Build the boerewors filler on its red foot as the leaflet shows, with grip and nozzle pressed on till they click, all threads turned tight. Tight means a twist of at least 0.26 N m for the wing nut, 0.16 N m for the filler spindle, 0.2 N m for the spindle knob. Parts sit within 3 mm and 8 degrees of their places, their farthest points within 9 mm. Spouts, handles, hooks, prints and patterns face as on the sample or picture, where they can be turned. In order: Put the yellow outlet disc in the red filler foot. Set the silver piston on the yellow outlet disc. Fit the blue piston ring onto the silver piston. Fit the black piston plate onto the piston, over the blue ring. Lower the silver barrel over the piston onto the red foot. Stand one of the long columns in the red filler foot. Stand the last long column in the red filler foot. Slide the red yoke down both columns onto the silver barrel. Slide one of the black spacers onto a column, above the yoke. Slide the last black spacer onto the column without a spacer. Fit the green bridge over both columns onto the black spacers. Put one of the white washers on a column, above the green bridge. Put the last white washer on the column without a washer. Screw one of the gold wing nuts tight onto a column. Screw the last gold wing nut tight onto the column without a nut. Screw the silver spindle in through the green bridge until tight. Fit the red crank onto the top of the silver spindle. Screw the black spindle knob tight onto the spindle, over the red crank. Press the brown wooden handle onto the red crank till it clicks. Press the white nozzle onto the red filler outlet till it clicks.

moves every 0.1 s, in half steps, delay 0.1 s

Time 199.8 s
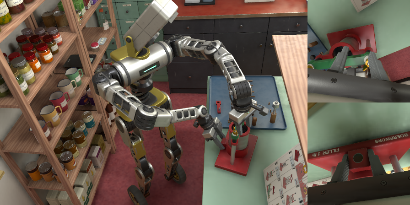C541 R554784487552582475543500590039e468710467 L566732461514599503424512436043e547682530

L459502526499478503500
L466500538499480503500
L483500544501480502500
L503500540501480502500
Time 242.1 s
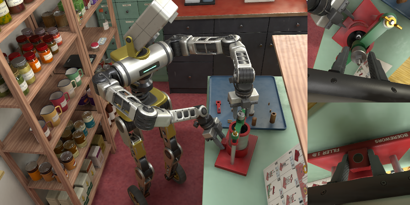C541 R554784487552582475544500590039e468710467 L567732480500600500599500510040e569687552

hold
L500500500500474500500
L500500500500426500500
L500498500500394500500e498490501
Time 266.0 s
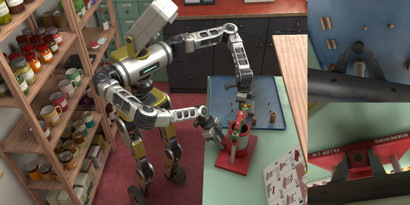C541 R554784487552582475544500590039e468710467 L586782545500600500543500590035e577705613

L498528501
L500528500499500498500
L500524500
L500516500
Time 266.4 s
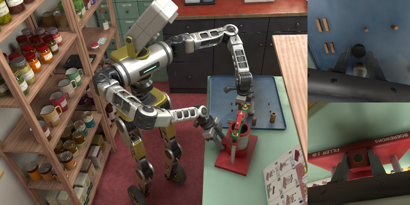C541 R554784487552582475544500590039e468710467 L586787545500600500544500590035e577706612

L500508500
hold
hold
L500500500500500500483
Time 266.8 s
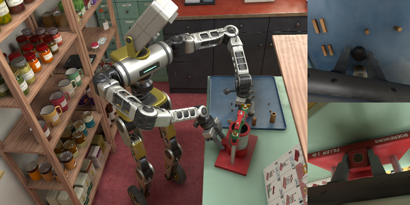C541 R554784487552582475544500590039e468710467 L586789544500600500544500590035e578707611

hold
hold
hold
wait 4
L497482497500490500500
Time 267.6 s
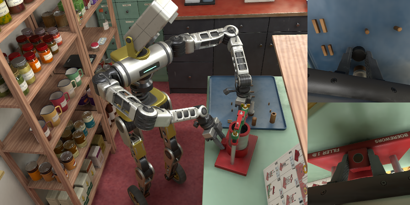C541 R554784487552582475544500590039e468710467 L585789544500600500544500590028e578707611

L492464490500476500500
L486458482500458500500
L481458475500442500500
L478458472501436502500
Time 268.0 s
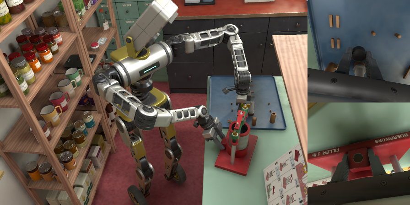C541 R554784487552582475544500590039e468710467 L583782542501600500521500598028e578705611

L478458472501434502500e508486477
L478458472500434500500e506484478
L478458472500432500500e504486479
L478460472500432500500
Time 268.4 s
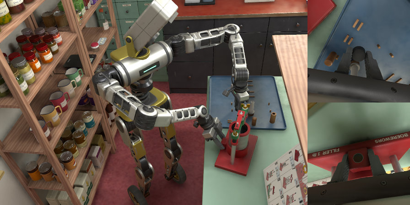C541 R554784487552582475544500590039e468710467 L578772536500600500472500596028e579703607

L478460472500434500500
L478460474500434500500
L478458474500432500500
L478458474500432500500
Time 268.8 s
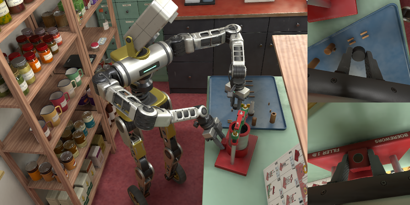C541 R554784487552582475544500590039e468710467 L573763530500600500428500570028e580700602

L478458472498434501500
L478460472498434501500e501480471
L478460472501434502500e501476471
L480460474501434502500e500478468
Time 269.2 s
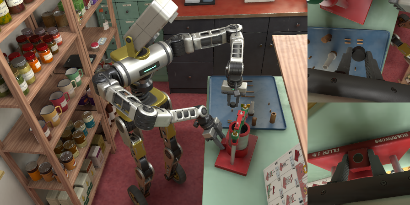C541 R554784487552582475544500590039e468710467 L568754524500600500403500526028e580697596

L480460474500434500500
L484462472500434500500
L488464470500434500500
L491464469500434500500
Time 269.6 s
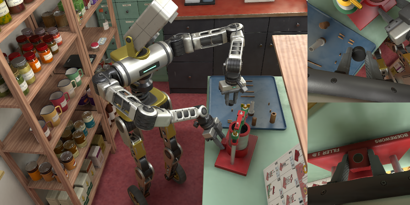C541 R554784487552582475544500590039e468710467 L564745518500600500403500476028e580693589

L493466468500434500500
L498468468500434500500
L500468468500434500500e492476471
L501468467500434500500e490472470
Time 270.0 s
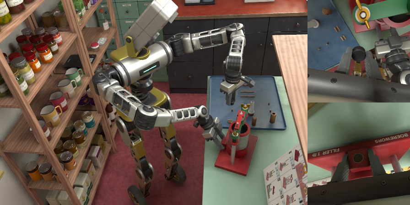C541 R554784487552582475544500590039e468710467 L563738511500600500427500432028e579689582

L503470466500434500500
L505470465500434500500
L505470465500432500500
L506472467499432498500
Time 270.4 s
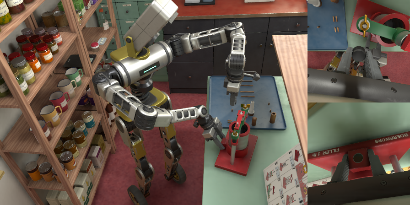C541 R554784487552582475544500590039e468710467 L564731503500600500469500405028e577684575

L506472467499434498500
L505470465500434500500
L505470465500434500500
L505472465500434500500
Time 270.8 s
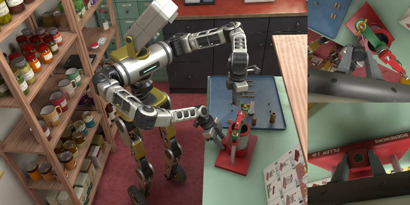C541 R554784487552582475544500590039e468710467 L565724495500600500520500402028e574680568

L505472465498434501500
L506470467500434500500
L506470467500434500500
L505470465500434500500
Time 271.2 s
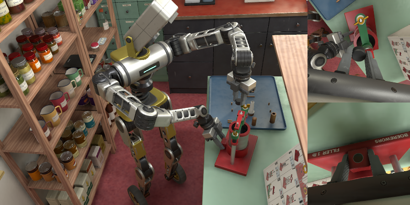C541 R554784487552582475544500590039e468710467 L566718488500600500565500424028e569676560

L505472465500436500500
L505480470499444498500e473482472
L503490477499456498500
L502496488500474500500
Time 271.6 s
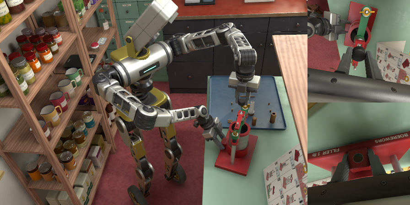C541 R554784487552582475544500590039e468710467 L567713481500600500592500460028e563672552

L501500497
hold
hold
L500516500
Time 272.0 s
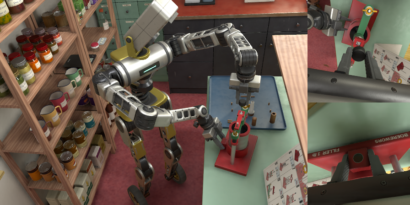C541 R554784487552582475544500590039e468710467 L567713480500600500594500467028e562672551

L500534500498500501500
L500542500
L500540500
L500532500
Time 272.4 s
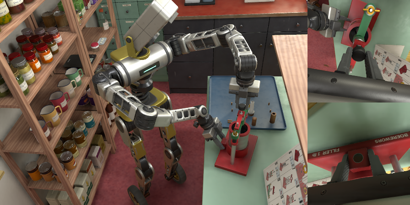C541 R554784487552582475544500590039e468710467 L567720480500600499594500467028e564674552

L500520500
L500516500
L500514500
L500510500
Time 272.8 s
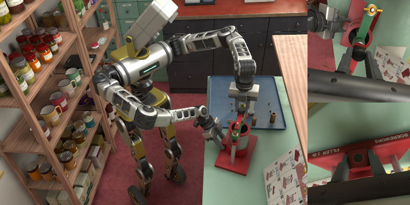C541 R554784487552582475544500590039e468710467 L567724480500600500594500467028e565676552

hold
hold
L500504500500546500500
L500504500500592500500
L500504500500608500500
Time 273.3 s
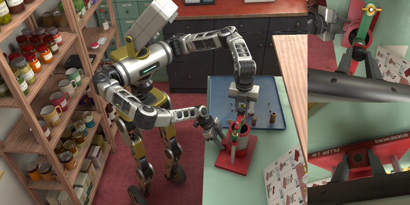C541 R554784487552582475544500590039e468710467 L567725480499600500589500455028e566677552

L500504500500610500500
L500504500500610500500
L500504500500610500500
L500504500500610500500
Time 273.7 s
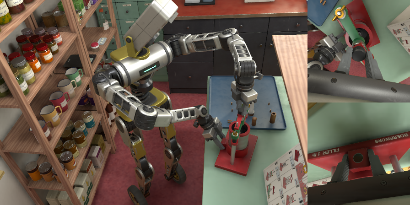C541 R554784487552582475544500590039e468710467 L567725480499600500528500404028e566679552

L500504500500610500500
L500502500500612500500
L500502500500612500500
L500502500500610500500
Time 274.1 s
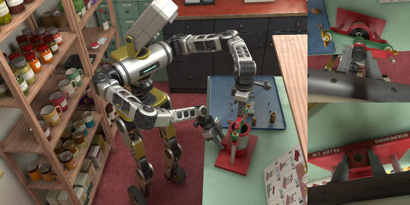C541 R554784487552582475544500590039e468710467 L567725480500600500448500415028e567681551

L500502500500610500500
L500502500500610500500e501500502
L500502500500610500500
L500502500500610500500
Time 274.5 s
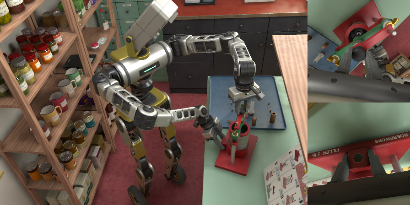C541 R554784487552582475544500590039e468710467 L567725480500600500402500481028e567682551

L500502500500610500500
L500502500500610500500
L500502500500610500500
L500502500500610500500
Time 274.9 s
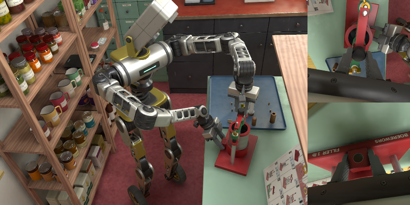C541 R554784487552582475544500590039e468710467 L567725480501600500419500559028e567684551

L500502500500610500500
L500502500500610500500
L500502500500610500500
L500502500500610500500
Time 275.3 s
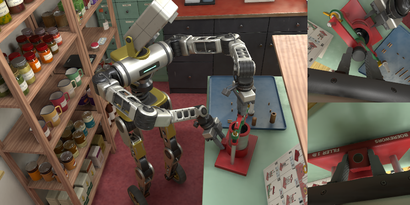C541 R554784487552582475544500590039e468710467 L567725480500600500489500599028e568685551

L500502500500610500500
L500502500500610500500
L500502500500610500500
L500502500500610500500
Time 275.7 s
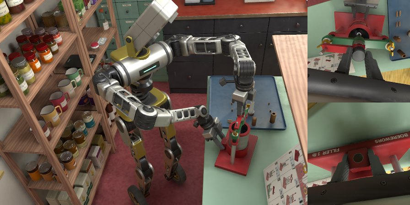C541 R554784487552582475544500590039e468710467 L567725480500600499566500576028e568687551

L500502500500602500500
L500502500500564500500e500496500
hold
hold
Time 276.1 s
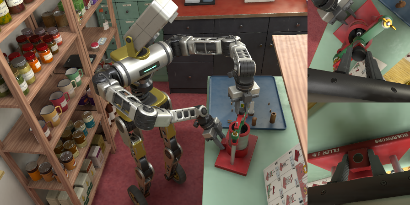C541 R554784487552582475544500590039e468710467 L567725480500600499599500517028e568687551

L500502500500500500500
L500502500500500500510
hold
hold
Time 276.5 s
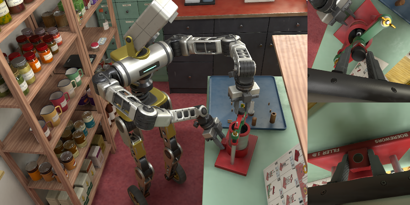C541 R554784487552582475544500590039e468710467 L567725480500600499599500515038e568687551

hold
L500498500500492500500
L500498500500450500500
L499500498500406500500
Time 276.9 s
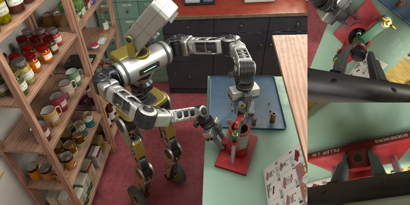C541 R554784487552582475544500590039e468710467 L567725480500600499597500523038e568687551

L499500498500388500500
L500500500500384500500
L500500500500384500500
L500500500500384500500
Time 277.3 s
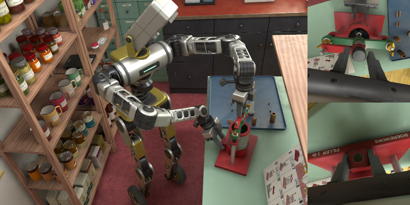C541 R554784487552582475544500590039e468710467 L567725480500600500548500588038e568686551

L500500500500384500500
L502500499500382500500
L500500500500382500500e497488503
L500500500500384500500
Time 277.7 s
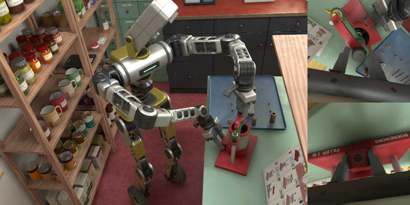C541 R554784487552582475544500590039e468710467 L567725480500600500462500592038e568685551

L500498500500384500500
L500500500500384500500
L500500500500384500500
L500500500500384500500
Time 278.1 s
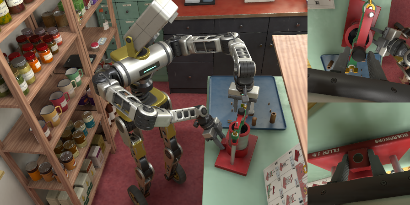C541 R554784487552582475544500590039e468710467 L567725480500600501404500529038e567683551

L500500500500382500500
L500500500500382500500
L500500500500384500500
L500500500500384500500
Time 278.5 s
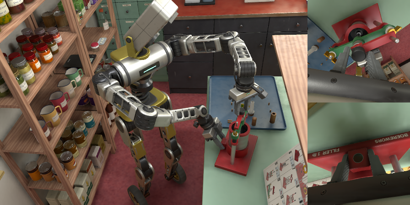C541 R554784487552582475544500590039e468710467 L567725480500600500417500444038e567682551

L500500500500384500500
L500500500500384500500e497486503
L500500500500382500500
L500500500500382500500
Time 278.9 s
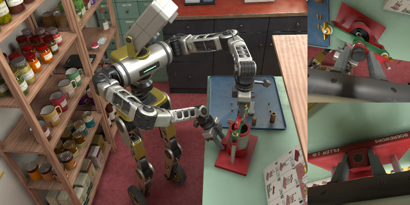C541 R554784487552582475544500590039e468710467 L567725480499600500491500400038e567681552

L500500500500384500500
L500500500500384500500
L500500500500384500500
L500500500500390500500
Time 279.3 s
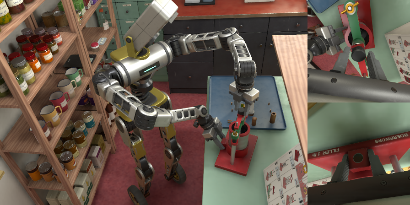C541 R554784487552582475544500590039e468710467 L567725480500600499571500430038e566679552

L500500500500418500500
L499500498501450502479
L499500498501476502500
hold
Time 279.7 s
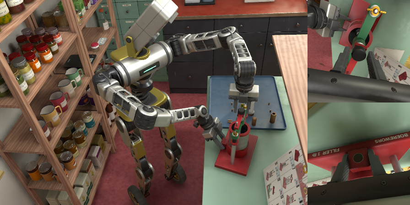C541 R554784487552582475544500590039e468710467 L567725480499600500597500476027e566677552

hold
L501502502500508500500
L501502502500548500500
L501502502500590500500
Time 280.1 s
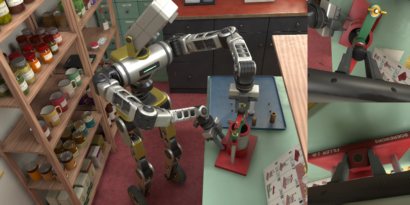C541 R554784487552582475544500590039e468710467 L567725480500600499596500471027e566677552

L501502502500608500500
L501502502500612500500
L503502501500612500500
L502502499500610500500e500502500
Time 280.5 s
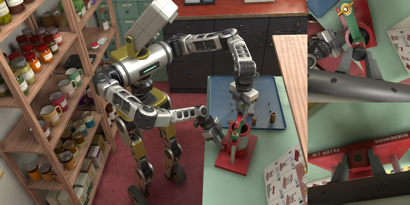C541 R554784487552582475544500590039e468710467 L567725480499600500544500410027e566679552

L502502499500610500500
L502502499500612500500
L502502499500612500500
L502502499500612500500
